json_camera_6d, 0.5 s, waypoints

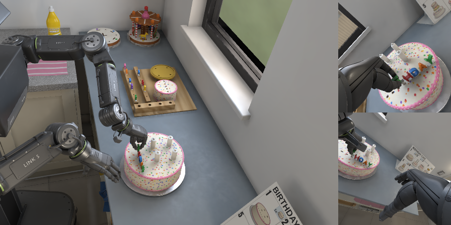R -209 188 919, -12 73 67, 99 8 10, 81, tips 13 -10 103, 18 89 104, 3 90 105, -11 90 102, -24 88 86. L -120 137 1167, -9 74 66, -96 12 -26, 0, tips 13 -30 104, 13 -47 106, 6 -37 56, -8 -35 50, -18 -34 46. Base. Camera 1909, 12 -74 -67
{"right": {"position": [-0.209, 0.188, 0.919], "rotation": [-0.019, -0.675, 0.738, 0.992, 0.078, 0.097], "gripper": 0.081, "thumb": [0.013, -0.010, 0.103], "index": [0.018, 0.089, 0.104], "middle": [0.003, 0.090, 0.105], "ring": [-0.011, 0.090, 0.102], "little": [-0.024, 0.088, 0.086]}, "left": {"position": [-0.120, 0.137, 1.167], "rotation": [0.273, 0.660, -0.700, -0.957, 0.117, -0.264], "gripper": 0.000, "thumb": [0.013, -0.030, 0.104], "index": [0.013, -0.047, 0.106], "middle": [0.006, -0.037, 0.056], "ring": [-0.008, -0.035, 0.050], "little": [-0.018, -0.034, 0.046]}, "base": [0.000, 0.000, 0.000]}

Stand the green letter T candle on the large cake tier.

{"right": {"position": [-0.209, 0.188, 0.919], "rotation": [-0.019, -0.674, 0.738, 0.992, 0.079, 0.098], "gripper": 0.081, "thumb": [0.013, -0.010, 0.103], "index": [0.018, 0.089, 0.104], "middle": [0.003, 0.090, 0.105], "ring": [-0.011, 0.090, 0.102], "little": [-0.024, 0.088, 0.086]}, "left": {"position": [-0.120, 0.142, 1.172], "rotation": [0.273, 0.660, -0.700, -0.958, 0.117, -0.263], "gripper": 0.000, "thumb": [0.015, -0.036, 0.102], "index": [0.015, -0.040, 0.103], "middle": [0.006, -0.037, 0.057], "ring": [-0.008, -0.035, 0.050], "little": [-0.018, -0.034, 0.045]}, "base": [0.000, 0.000, 0.000]}
